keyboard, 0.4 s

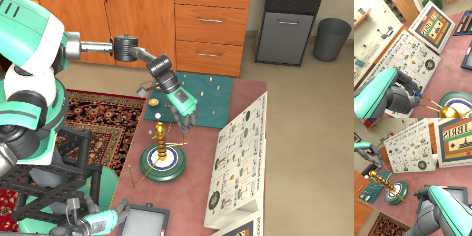R -233 946 519, -15 48 87, 96 27 1, 96, tips 15 -12 123, 21 106 124, 4 106 125, -13 107 122, -28 104 102. L 2 884 761, 1 100 1, -76 0 65, 6, tips 15 -35 124, 24 -54 126, 6 -57 126, -10 -41 66, -21 -39 60. Base. Camera 1869, -2 74 67, 100 2 0

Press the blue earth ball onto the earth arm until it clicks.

L> d10 f12 j5 x6 thumb 0 -6 0 index -1 1 0 middle 0 1 0
